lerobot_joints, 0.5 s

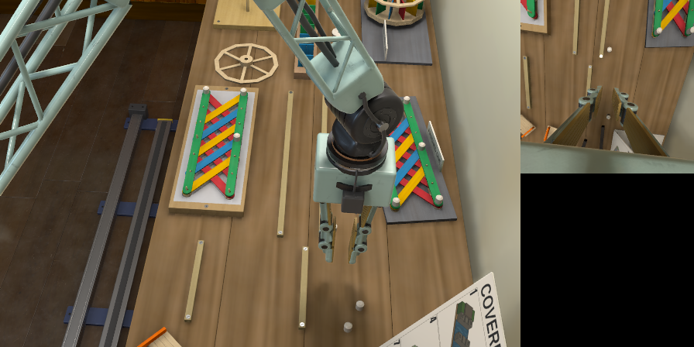R joints -32 38 112 2 30 -60, 631 379 94, -1 2 -100, 100 -1 -1, 27. Torso joints 154. Camera 554 -377 1079, -6 68 -73, 100 8 0
{"j1.pos": -31.7, "j2.pos": 38.0, "j3.pos": 111.9, "j4.pos": 2.3, "j5.pos": 30.2, "j6.pos": -60.0, "grip.pos": 15, "t1.pos": 154.4}

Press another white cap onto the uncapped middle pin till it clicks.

{"j1.pos": -26.5, "j2.pos": 41.0, "j3.pos": 111.6, "j4.pos": 0.3, "j5.pos": 27.4, "j6.pos": -63.4, "grip.pos": 15, "t1.pos": 154.4}
